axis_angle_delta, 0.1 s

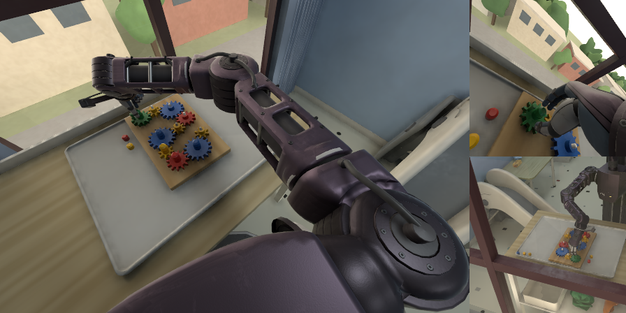R 623 91 87, 2 1 -100, 100 6 2, 30, tips 13 19 105, 20 61 106, 5 63 107, -8 34 55, -18 33 50. Base. Camera 113 -29 491, 47 -21 -86, -41 -91 0

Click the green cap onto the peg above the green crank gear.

position: 1.3 0.0 -0.6; rotation: -0.17 0.98 -0.04 1.1; gripper: 2.9; thumb: 0.0 0.0 0.0; index: 0.0 -0.1 0.0; middle: 0.0 -0.2 -0.1; ring: 0.0 0.0 0.0; little: 0.0 0.0 0.0
base: 0.0 0.0 0.0
